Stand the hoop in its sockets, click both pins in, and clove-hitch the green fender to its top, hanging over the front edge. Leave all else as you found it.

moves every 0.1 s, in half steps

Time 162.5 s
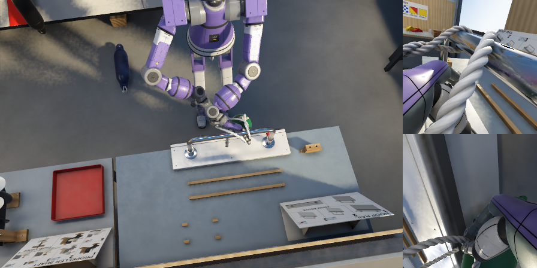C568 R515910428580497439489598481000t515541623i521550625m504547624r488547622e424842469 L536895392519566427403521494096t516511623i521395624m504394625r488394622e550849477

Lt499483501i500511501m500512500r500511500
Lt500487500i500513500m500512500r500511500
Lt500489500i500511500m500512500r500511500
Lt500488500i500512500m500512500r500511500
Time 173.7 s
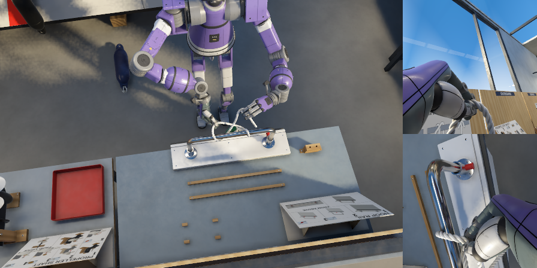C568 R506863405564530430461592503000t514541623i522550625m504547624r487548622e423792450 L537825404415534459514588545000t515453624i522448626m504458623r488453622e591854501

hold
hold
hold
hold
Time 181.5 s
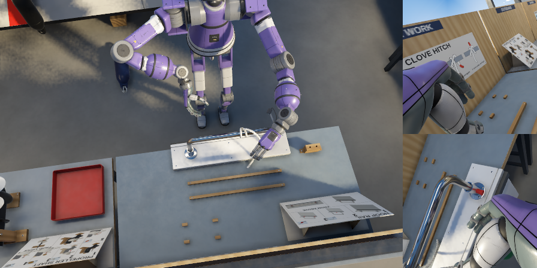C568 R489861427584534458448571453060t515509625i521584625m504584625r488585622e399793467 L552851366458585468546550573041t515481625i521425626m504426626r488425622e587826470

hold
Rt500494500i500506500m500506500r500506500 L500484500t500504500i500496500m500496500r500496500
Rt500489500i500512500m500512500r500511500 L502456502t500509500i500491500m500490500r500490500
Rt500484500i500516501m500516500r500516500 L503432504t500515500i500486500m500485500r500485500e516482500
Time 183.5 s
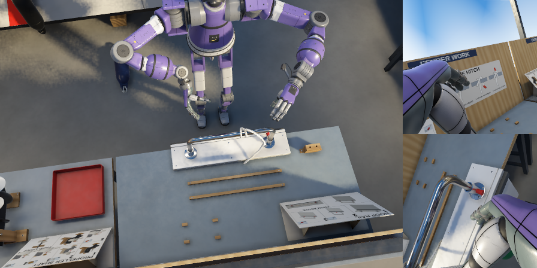C568 R489861427584534458448571453096t515488623i521606624m504606625r488607622e399794467 L570817405446570454516563576096t515512623i521394624m504393625r487393622e628804514

L539482585496488517500
L530486566498490512500
L513492532
hold
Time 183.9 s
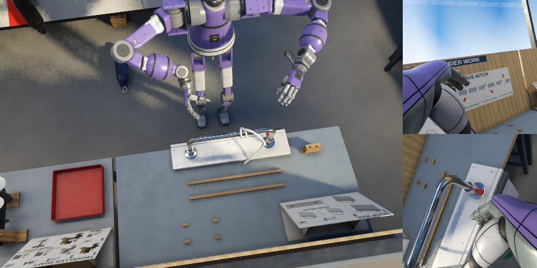C568 R489861427584534458448571453096t515488623i521606624m504606625r488607622e399794467 L576814419444565449505565576096t515512623i521394624m504393625r487393622e631798530

hold
hold
hold
hold
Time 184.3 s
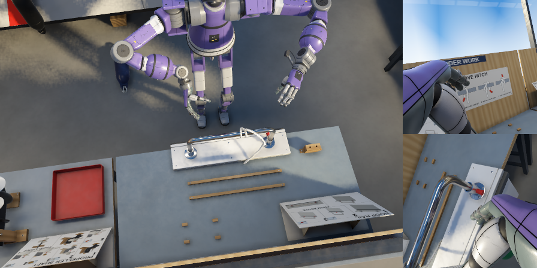C568 R489861427584534458448571453096t515488623i521606624m504606625r488607622e399794467 L576814418443565449506565576096t515512623i521394624m504393625r487393622e631798530

L500500500
L500500500
hold
hold
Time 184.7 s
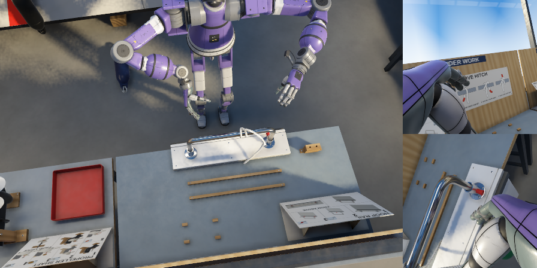C568 R489861427584534458448571453096t515488623i521606624m504606625r488607622e399794467 L576814418443565449506565576096t515512623i521394624m504393625r487393622e631798530

hold
hold
hold
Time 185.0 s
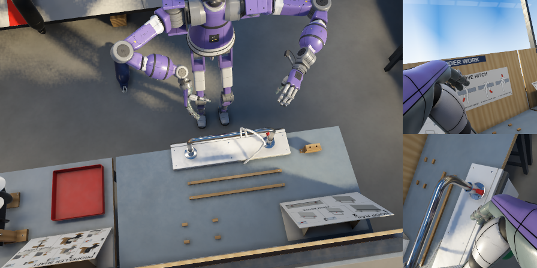C568 R489861427584534458448571453096t515488623i521606624m504606625r488607622e399794467 L576814418443565449506565576096t515512623i521394624m504393625r487393622e631798530

hold
hold
hold
hold
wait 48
done
